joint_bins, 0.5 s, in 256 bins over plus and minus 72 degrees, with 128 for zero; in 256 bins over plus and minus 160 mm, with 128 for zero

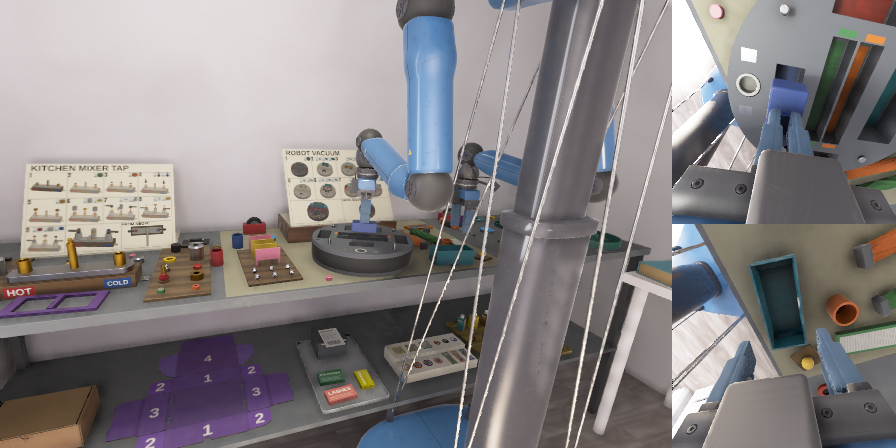R joints -33 -22 127 0 -105 -47, 260 -101 126, 0 0 -100, 98 -18 0, 68. L joints 1 -20 130 0 -111 64, 303 216 155, 0 0 -100, 91 -42 0, 9. Torso joints 811. Base. Camera -625 632 422, 91 -32 -28, -32 -95 4

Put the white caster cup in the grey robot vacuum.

129 127 128 128 128 127 184 127 128 128 128 128 129 0 128 128 129 128
